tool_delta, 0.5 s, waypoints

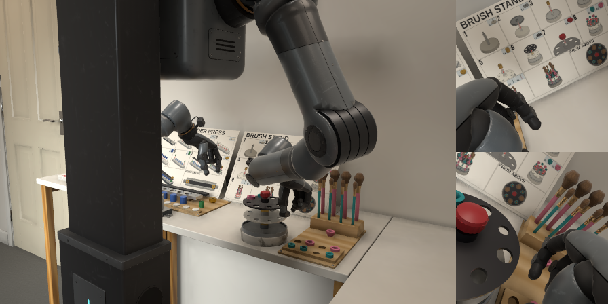R 184 353 1030, -1 100 5, 69 -3 72, 15, tips 17 24 107, 26 68 109, 6 44 75, -13 40 67. L -52 274 1247, 20 97 -16, -54 -2 -84, 20, tips 17 -21 123, 26 -71 124, 6 -44 75, -13 -40 67. Base. Camera 1250, 0 17 99, 100 -1 0

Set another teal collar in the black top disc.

R475478556498496503501t500500500i500500500m500500499r500500500 L500500500t500501500i500501500m500500499r500500500 B500500500
